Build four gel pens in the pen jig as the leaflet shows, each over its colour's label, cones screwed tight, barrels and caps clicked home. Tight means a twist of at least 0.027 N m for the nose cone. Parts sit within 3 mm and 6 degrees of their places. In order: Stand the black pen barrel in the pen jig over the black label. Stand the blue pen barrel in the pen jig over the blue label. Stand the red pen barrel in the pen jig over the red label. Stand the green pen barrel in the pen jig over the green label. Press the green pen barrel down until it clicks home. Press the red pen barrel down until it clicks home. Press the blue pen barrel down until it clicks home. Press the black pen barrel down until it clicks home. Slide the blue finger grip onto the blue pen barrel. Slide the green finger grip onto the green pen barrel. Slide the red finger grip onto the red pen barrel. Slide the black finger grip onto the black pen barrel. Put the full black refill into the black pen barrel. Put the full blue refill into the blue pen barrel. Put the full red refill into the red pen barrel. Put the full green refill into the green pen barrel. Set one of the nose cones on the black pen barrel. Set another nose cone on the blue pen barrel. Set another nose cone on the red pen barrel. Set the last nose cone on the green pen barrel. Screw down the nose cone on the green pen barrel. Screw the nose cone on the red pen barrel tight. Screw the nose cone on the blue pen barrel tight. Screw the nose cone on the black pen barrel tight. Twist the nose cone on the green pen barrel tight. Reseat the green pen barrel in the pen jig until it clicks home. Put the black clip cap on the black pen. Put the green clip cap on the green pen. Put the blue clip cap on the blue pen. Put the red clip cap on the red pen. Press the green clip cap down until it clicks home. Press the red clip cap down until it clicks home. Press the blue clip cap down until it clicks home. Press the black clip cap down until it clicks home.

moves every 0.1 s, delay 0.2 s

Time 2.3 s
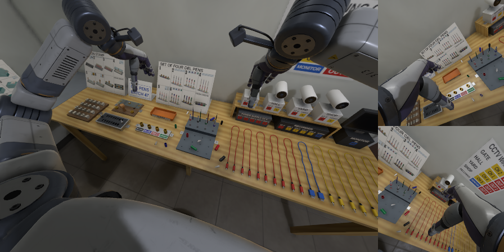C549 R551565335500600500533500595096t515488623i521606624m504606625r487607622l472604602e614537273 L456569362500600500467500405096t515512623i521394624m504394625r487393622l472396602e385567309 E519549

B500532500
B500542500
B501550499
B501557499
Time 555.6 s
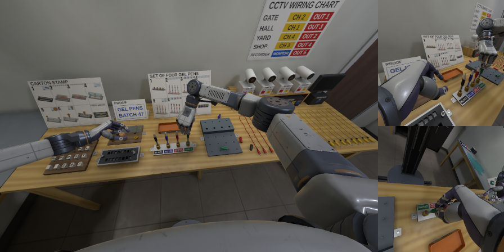C549 R499634353500600500450499414005t515535624i524553626m506556625r490541566l478539560e567575323 L424625342572568511486530406010t515471624i515436625m507456574r490460566l479461560e361558250 E493549

Rt501511497i499495498m499494497r500500497
Rr500500497l500500498
R500500500500513499500m500493497r500500497l500500498e513497498
R501501500500532499500t501512496i498493498m500492497l500500498
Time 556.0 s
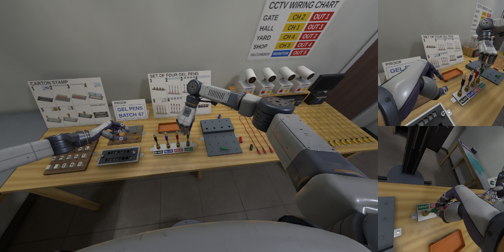C549 R499634353499600500450499414002t515538624i524554625m506557625r490541562l479540556e567575323 L424625342572568511486530406010t515471624i515436625m507456574r490460566l479461560e361558250 E493549

R502500500500547500500t501513495m500492496r500501497l500501498
R502500499500553501500t501515494i498492497m499491496l500501498e551499486
R502500499500552501500t502517493m499490495r500501498l500501498
R501500499500549500500r500501498l500501498
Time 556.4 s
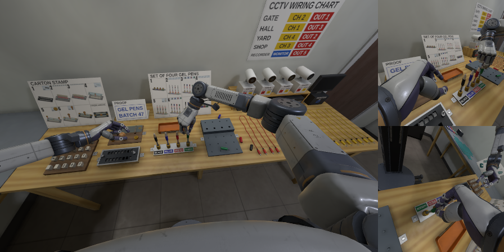C549 R499635353501600500416500445002t515538624i524553625m506557625r490541558l478541553e582575319 L424625342572568511486530406010t515471624i515436625m507456574r490460566l479461560e361558250 E493549

R500500499500546500500t501516494m500489495
R499500499501542501500e519482494
R499500499501538501500e514487495
R500500499500536500500
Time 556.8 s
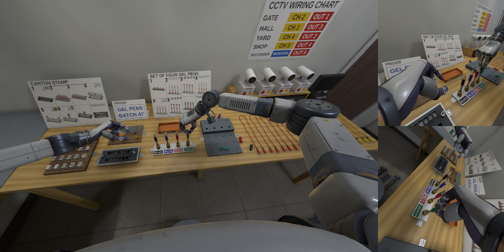C549 R499635353501600500400501509000t516539623i524552625m505557625r490542556l478542551e594570315 L424625342572568511486530406010t515471624i515436625m507456574r490460566l479461560e361558250 E493549

R500500498499537500500
R500500499500538500500
R499500500500541500500
R499500500500547500500t500515494m500489494r500501499
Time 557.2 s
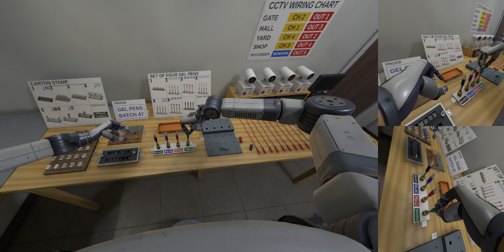C549 R499634352501600499415501552000t516539624i524552625m505557625r490542556l478542551e596569314 L424625342572568511486530406010t515471624i515436625m507456574r490460566l479461560e361558250 E493549

R499500500500552500500
R498500500501554500500
R498500500500554499500e457517513
R499501500500553499500
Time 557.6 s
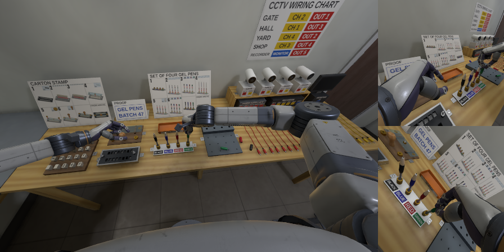C549 R499634352499600500471500596000t516539623i524552625m505557625r490543556l478542551e587578316 L424625342572568511486530406010t515471624i515436625m507456574r490460566l479461560e361558250 E493549

R499500499500540499500
R499500498500521499500t499514494
hold
hold
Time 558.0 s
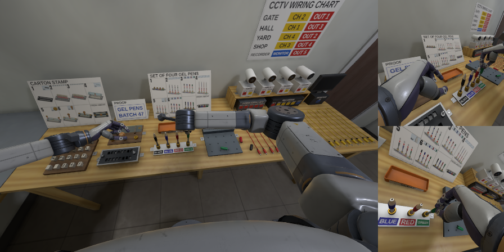C549 R499634352499600501529500596000t516539623i524552625m505557625r490543555l478542551e575582319 L424625342572568511486530406010t515471624i515436625m507456574r490460566l479461560e361558249 E493549

hold
hold
hold
hold
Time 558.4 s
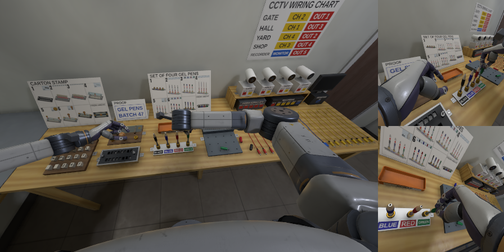C549 R498634352500600501534500594000t515539623i524552625m505557625r490543555l478542551e573583320 L424625342572568511486530406010t515471624i515436625m507456574r490460566l479461560e361558249 E493549

hold
Rt500510496i499496498m500492496
Rt500503499i500499499m500498499
Rt500499500i500502500m500501500
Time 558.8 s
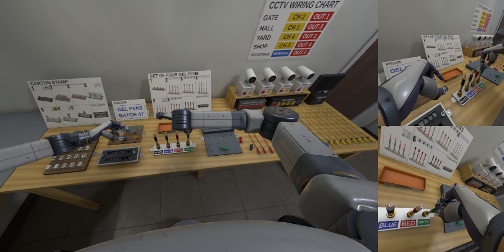C549 R498634352500600500534500594000t515539623i524552625m505557625r490543555l478542551e573583320 L424625342572568511486530406010t515471624i515436625m507456574r490460566l479461560e361558249 E493549

Rt500497500i500504500m500504500
Rt500495500i500506500m500505500r500500501
Rt500494500i500510500m500506500r500499502l500500503
Rt500496501i500508501m501503500r500498506l501498505
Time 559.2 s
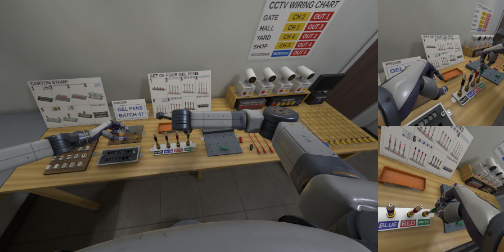C549 R498634352500600500534500594005t515537624i524554625m505559625r490543555l478542551e573583320 L424625342572568511486530406010t515471624i515436625m507456574r490460566l479461560e361558249 E493549

Ri500504501m501500500r500499504l501497504
R501500501500495500500r500499506l501498504
R501501501499478500500r500499505l500499504e522491497
R501500500499459500500l500500503
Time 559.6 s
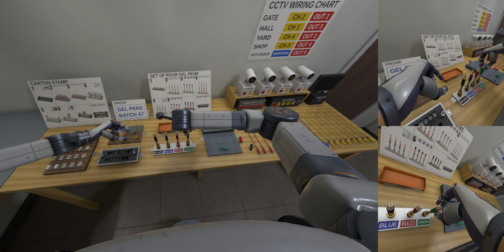C549 R498634352500600500534500594017t515531624i524563625m506563625r490541561l479539556e574582319 L424625342572568511486530406010t515471624i515436625m507456574r490460566l479461560e361558249 E493549

R501500500500449500500e543483490
R502500500500447500500r500500501
R501499500500447501500e535481489
R500500500500448501500
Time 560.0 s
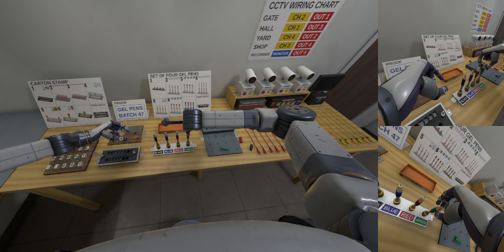C549 R499635352501600499488501599017t515531624i524563626m506563625r490540565l478539559e584578317 L424625342572568511486530406010t515471624i515436625m507456574r490460566l479461560e361558250 E493549

R500499501500454501500e517476496
R501499501500459501500
R500499501500462501500
R500500501500464501500
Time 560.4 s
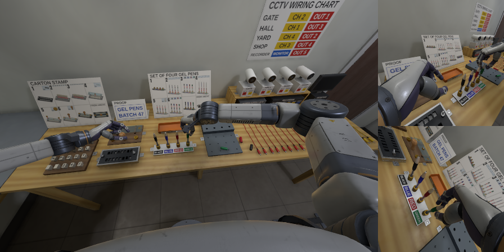C549 R499635352501600500422501562017t515531624i524563626m506563625r490540566l478539559e596568314 L424625342572568511486530406010t515471624i515436625m507456574r490460566l479461560e361558249 E493549

R499499502500464501500
R499499502500463501500e490520502
R500500501499458501500e483530503
R500501500499453500500
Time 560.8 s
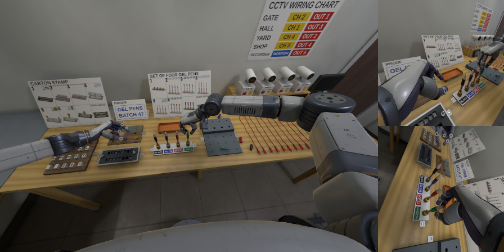C549 R499634352501600500401501516017t515531624i524563626m506563625r490540566l478539559e594569315 L424625342572568511486530406010t515471624i515436625m507456574r490460566l479461560e361558250 E493549

R499500500500450500500
R498500500500448500500
R499500500500447500500e449499515
R499500501500452500500
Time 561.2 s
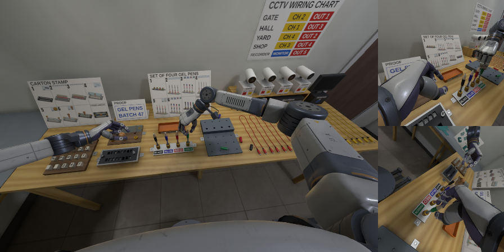C549 R499634352500600500412500453017t515531624i524563626m506563625r490540566l478539559e580577319 L424625342572568511486530406010t515471624i515436625m507456574r490460566l479461560e361558249 E493549

R500499501500470499500
hold
R502500500501498499500
hold
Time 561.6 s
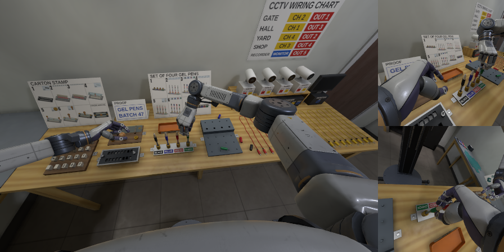C549 R499635352499600499448499415017t515531624i524563626m506563625r490540566l478539559e568576322 L424626342572568511486530406010t515471624i515436625m507456574r490460566l479461560e361558249 E493549

hold
hold
hold
Rt500505500i500494500m500496500
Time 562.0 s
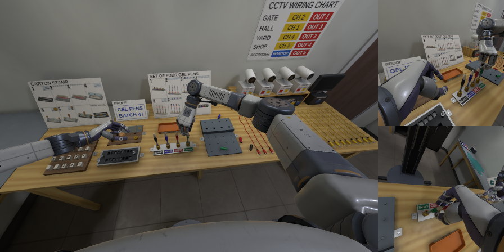C549 R499635353500600500449500414017t515531624i524563626m506563625r490540566l478539559e567576322 L424625342572568511486530406010t515471624i515436625m507456574r490460566l479461560e361558250 E493549

hold
Rt500505500i499494500m500495500
Rt500505500i499494500m500495500
Rt500505500i500494500m500495500
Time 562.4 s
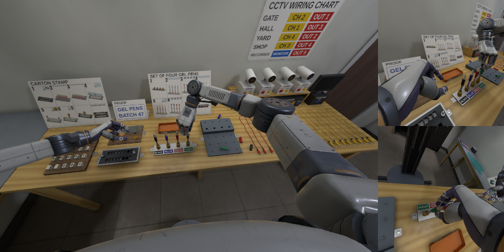C549 R499635353500600500449500414010t515535625i524559626m506560625r490540566l478539559e567576323 L424625342572568511486530406010t515471624i515436625m507456574r490460566l479461560e361558250 E493549

Rt500502499i500498499m500499499
Rt501510496i499496498m500497498r500500499l501500499
Rt502517493i498494496m500494496r500500497l501500497
Rt502519493i498492497m499492496
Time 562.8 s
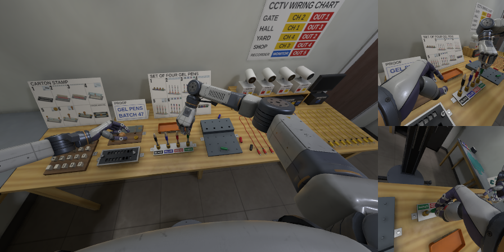C549 R499634353500600500449500414005t515536625i524554626m506557626r490540566l478539559e567576323 L424625342572568511486530406010t515471624i515436625m507456574r490460566l479461560e361558250 E493549

Ri498492497m499491496r500500497l501500497
R500500500500504500500t502516494r500500497
R500501500500522500500i497491496r500500497l500500498
R501501500500541500500r500500497l500500498e542501491
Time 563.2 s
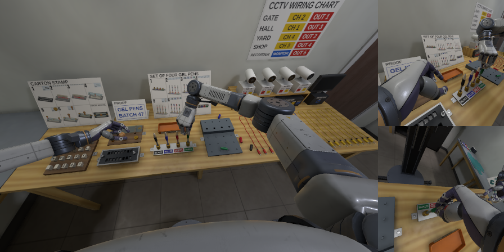C549 R499635353500600500449500414002t515539624i524555625m506557625r490540563l479539556e567576322 L424625342572568511486530406010t515471624i515436625m507456574r490460566l479461560e361558250 E493549

R503500500500551500500
R502500500500552500500r500501497l500501498
R501500499500550500500
R500500499500548501500e535488487
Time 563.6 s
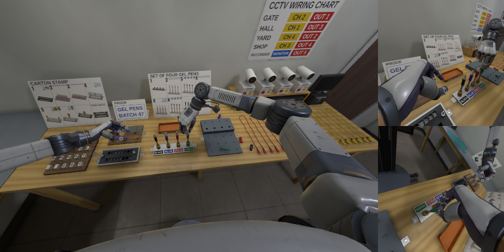C549 R499635353501600500411501454002t515539624i523555625m506557625r491540559l479539553e584576318 L424625342572568511486530406010t515471624i515436625m507456574r490460566l479461560e361558250 E493549

R500500499500544501500r499501499l500501499
R500500499500541501500
R500500499500538500500e511495495
R500500499500538500500m500491495r500502499l500501499
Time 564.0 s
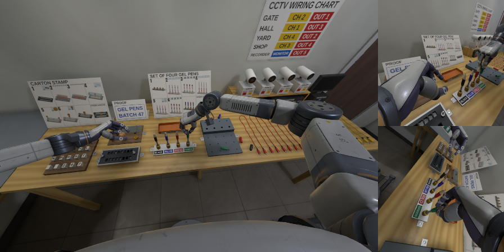C549 R499635353500600500401500517002t515539624i523555625m506557625r490541557l479541552e595571314 L424625342572568511486530406010t515471624i515436625m507456574r490460566l479461560e361558250 E493549

R500500499500538500500
R499500499500541500500
R498500500500546500500
R499500500500551500500
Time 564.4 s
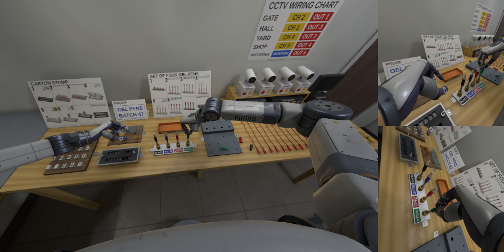C549 R499635352500600499420500560002t515539624i523555625m506557625r490543556l478542551e597572313 L424625342572568511486530406010t515471624i515436625m507456574r490460566l479461560e361558250 E493549

R499500500500553499500e466518511
R499500500500554499500
R498500500500553499500e453515512
R499501499500545499500
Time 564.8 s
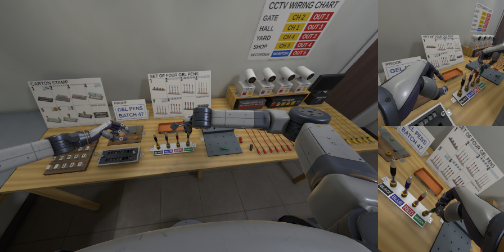C549 R499635352499600499484500599002t515539624i523555625m506557625r490543556l478542551e584581317 L424625342572568511486530406010t515471624i515436625m507456574r490460566l479461560e361558250 E493549

R499500499500527499500
hold
hold
hold
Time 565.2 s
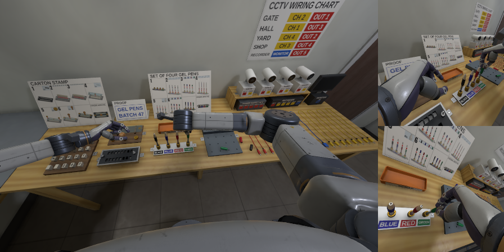C549 R499635352499600500534500594002t515539624i523555625m506557625r490543556l478542551e574585318 L424625342572568511486530406010t515471624i515436625m507456574r490460566l479461560e361558250 E493549

hold
Rt501513495i499493497m500492496
Rt500506498i500497499m500497498
Rt500499500i500501500m500501500
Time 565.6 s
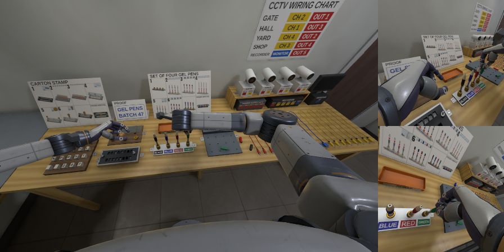C549 R498635352500600500535500594002t515539624i523555625m506557625r490543556l478542551e573585319 L424625342572568511486530406010t515471624i515436625m507456574r490460566l479461560e361558250 E493549

Rt500497500i500503500m500503500
Rt500496500i500505500m500504500
Rt501494500i500506500m500506500r500498504l500499503
Rm500503500r500499503
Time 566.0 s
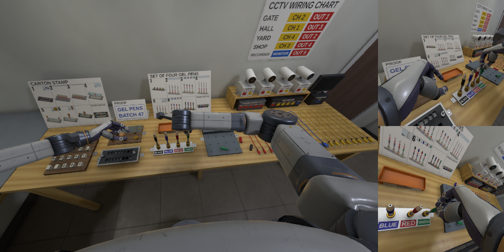C549 R498635352500600500535500594007t514536624i524557625m506559625r490543556l478542551e573585319 L424625342572568511486530406010t515471624i515436625m507456574r490460566l479461560e361558250 E493549

Rr500498507l501498506
R500500500500499500500l500499503
R501500500500484500500r500500504l500500503
R501500501500464500500r500500502l500500502e533487495
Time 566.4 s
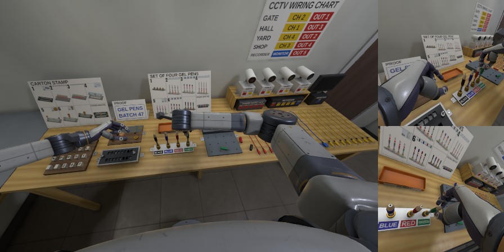C549 R498635352500600500535500594017t515531624i524563625m506563625r490541562l478540556e573585319 L424625342572568511486530406010t515471624i515436625m507456574r490460566l479461560e361558250 E493549

R502500501500451500500r500500502
R502500500500448500500
R501500499500447500500l501500501e538482489
R500500500500447501500
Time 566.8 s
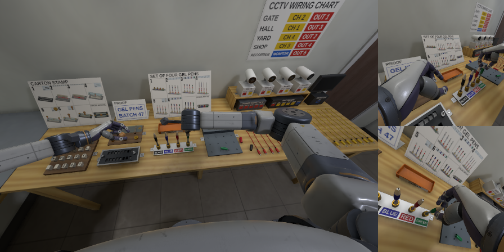C549 R499635352500600500495500600017t515531624i524563625m506563625r490541565l478540558e583581317 L424625342572568511486530406010t515471624i515436625m507456574r490460566l479461560e361558250 E493549

R500499500500451501500e521476495
R501499501500456501500l500499501
R501499501500460501500
R501500502500462501500
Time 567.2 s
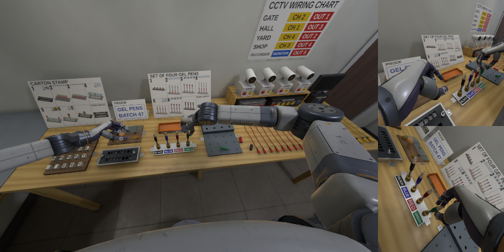C549 R499635352501600500430501571017t515531624i524563625m506563625r490541566l479540559e595573313 L424625342572568511486530406010t515471624i515436625m507456574r490460566l479461560e361558250 E493549

R500500502500463501500
R499499501499462501500
R499500500499459500500e482525504
R499500500500454500500
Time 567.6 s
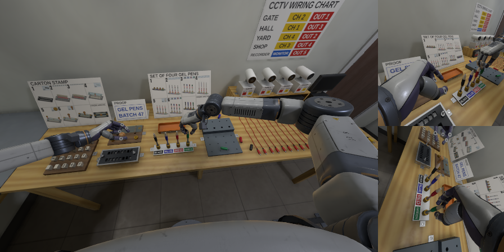C549 R499635352501600500403500525017t515531624i524563625m506563625r490541566l479539560e595570314 L424625342572568511486530406010t515471624i515436625m507456574r490460566l479461560e361558250 E493549

R500501500500450500500
R499500501500448500500
R499501500500448500500
R499500500500450500500
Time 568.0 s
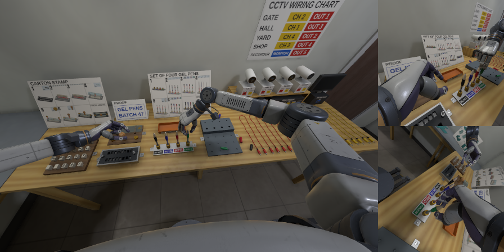C549 R499634353500600500411500455017t515531624i524563625m506563625r490541566l479539560e581578319 L424625342572568511486530406010t515471624i515436625m507456574r490460566l479461560e361558249 E493549

R500499501500467499500e464493509
R500499501500487499500
hold
hold
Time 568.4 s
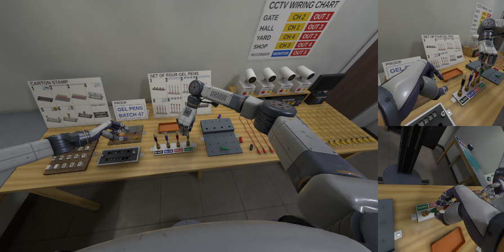C549 R499634353499600499448499415017t515531624i524563625m506563625r490541566l479539560e567577322 L424625342572568511486530406010t515471624i515436625m507456574r490460566l479461560e361558249 E493549

hold
Rt500504500i500495500m501496500
hold
Rt500504500i500495500m500496500
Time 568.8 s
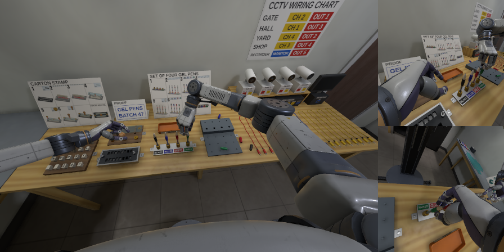C549 R499634353499600500448499414017t515531624i524563625m506563625r490541566l479539560e567577322 L424625342572568511486530406010t515471624i515436625m507456574r490460566l479461560e361558250 E493549

Rt500503500i500495500m500496500
Rt500503500i500495500m500496500
Rt500499500i500494500m500495500
Rt500503499i499498499m500499499
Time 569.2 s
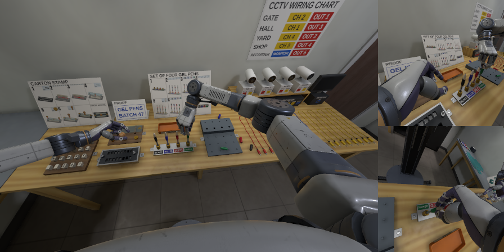C549 R499634353500600500448500414007t515535624i524556626m506558625r490541566l479539560e567577322 L424625342572568511486530406010t515471624i515436625m507456574r490460566l479461560e361558250 E493549

Rt501511497i498496498m499497498r500500498l500501498
Rt502519494i498495497m499495497r500500497l501500497
Rt502519493i498493497m499493497l501500497
Ri498491497m500491496r500500497l501501497
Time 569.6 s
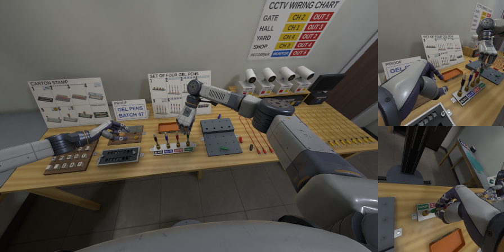C549 R499634353500600500448500414004t515536624i524554625m506556625r490541565l479539559e567577322 L424625342572568511486530406010t515471624i515436625m507456574r490460566l479461560e361558250 E493549

Rm500490495r500500497l501500498
R500501500500511500500t501515494m500489495r500500497l500500498
R501501500500530499500r500500497l500500498
R502500500500546499500e547503488
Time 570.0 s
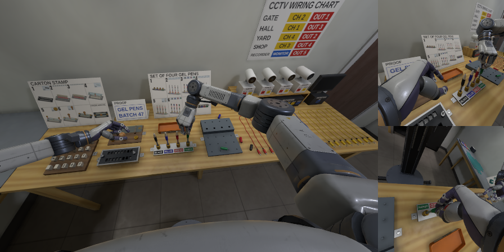C549 R499634353500600500447500415001t516539624i523553625m506557625r490540561l479540555e568577322 L424625342572568511486530406010t515471624i515436625m507456574r490460566l479461560e361558250 E493549

R502500500500552500500i499494497r500501497l500501498
R502500499500552501500
R501500499500549501500e540493485
R500500499501546500500r499501499l500501499
